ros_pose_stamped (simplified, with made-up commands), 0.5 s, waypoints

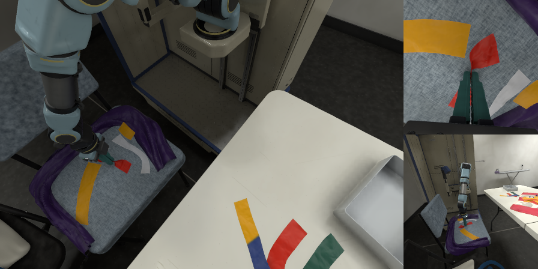R 122 -663 421, 0 0 -100, -60 80 -1, 2. Camera 557 -605 1085, -34 31 -89, 74 67 -5
pose: {position: {x: 0.1224, y: -0.6628, z: 0.4205}, orientation: {x: -0.319, y: 0.948, z: -0.003, w: 0.001}}
gripper: {position: 0.0019}

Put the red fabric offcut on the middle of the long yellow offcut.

pose: {position: {x: 0.1285, y: -0.6843, z: 0.4605}, orientation: {x: -0.238, y: 0.971, z: -0.009, w: 0.002}}
gripper: {position: 0.0029}
